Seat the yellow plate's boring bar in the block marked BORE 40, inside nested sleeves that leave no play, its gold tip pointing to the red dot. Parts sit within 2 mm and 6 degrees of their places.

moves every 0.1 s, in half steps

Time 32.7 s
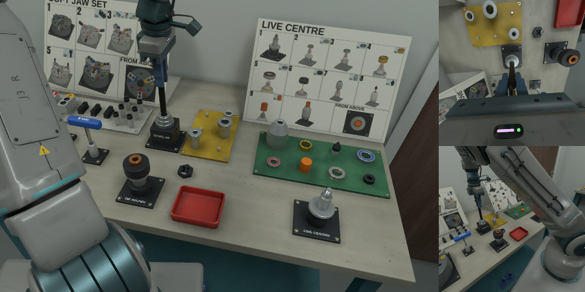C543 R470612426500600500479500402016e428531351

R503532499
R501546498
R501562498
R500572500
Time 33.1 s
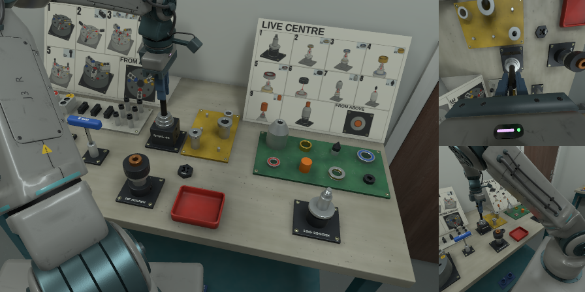C543 R470623426500600500479500402016e427533354

R500570500
R501556498
R501538498
R501518498
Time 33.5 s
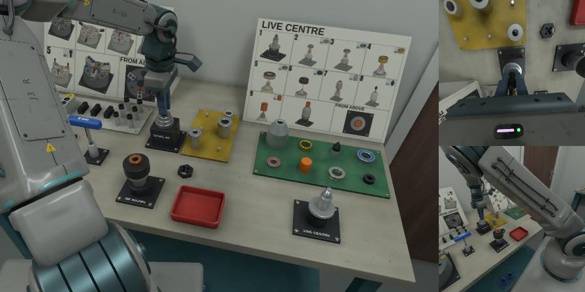C543 R470633426500600500479500402016e427537358

hold
hold
R500502500500500500525
hold
hold
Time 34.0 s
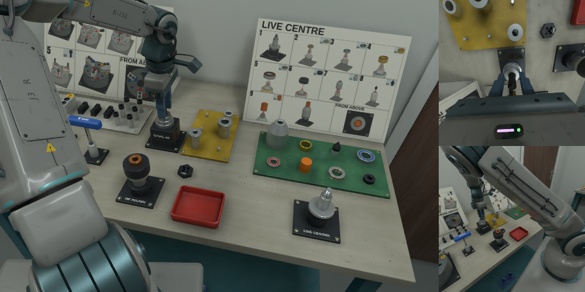C543 R470633425500600501479501402041e427538358

hold
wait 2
R500480500e496498496
R500456500
R500428500
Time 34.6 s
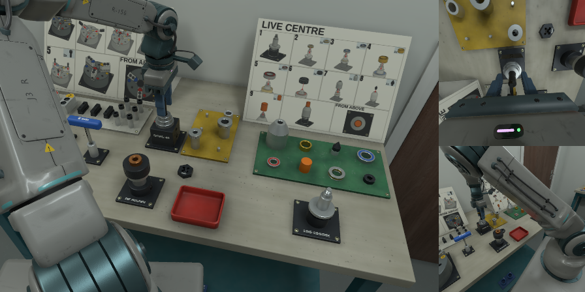C543 R470630426500600500479501402041e426537357

R500414500
R502406501
R500408500
R500424500
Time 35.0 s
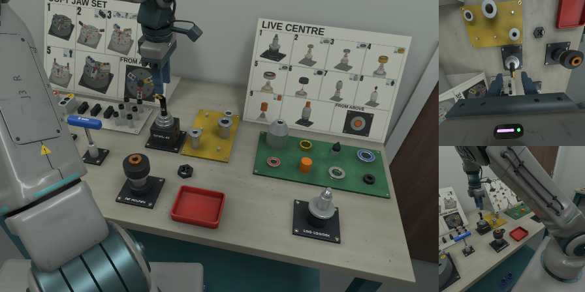C543 R470612426500600501479501402041e429530351

R500446500e503490490
R500472500
hold
hold
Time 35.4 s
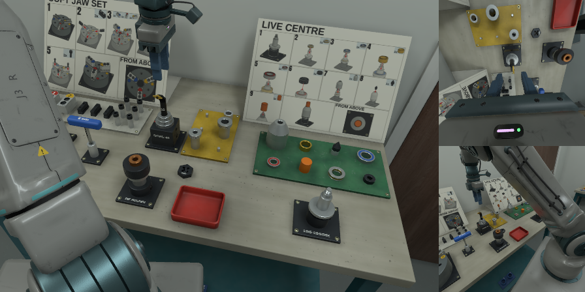C543 R470605425500600501479501402041e429528349

hold
hold
hold
hold
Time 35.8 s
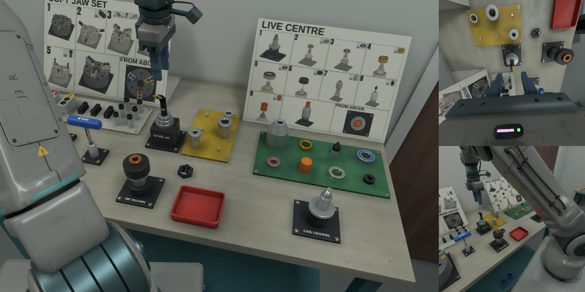C543 R470605425500600500479500402041e429528349

hold
hold
hold
hold
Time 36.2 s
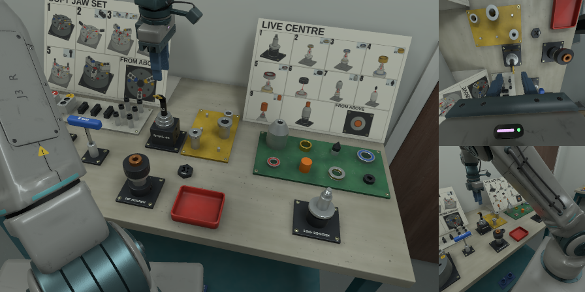C543 R470605425500600500479500402041e429528350

done
